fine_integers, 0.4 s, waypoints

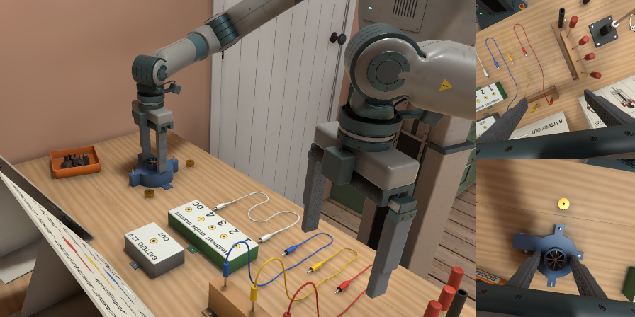R 646 -245 851, 0 0 -100, -27 96 0, 66. L 579 428 1036, 0 0 -100, 0 100 0, 128. Base. Camera 915 746 1396, -42 -78 -46, -89 45 5
64614,-24454,85092,4244,-31102,40,6610,57890,42803,103614,3,-31389,28,12800,0,0,0

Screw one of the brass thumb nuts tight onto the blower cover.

65974,-21699,88450,11507,-29247,5,6610,57893,42807,103620,5,-31396,24,12800,1,-1,-1
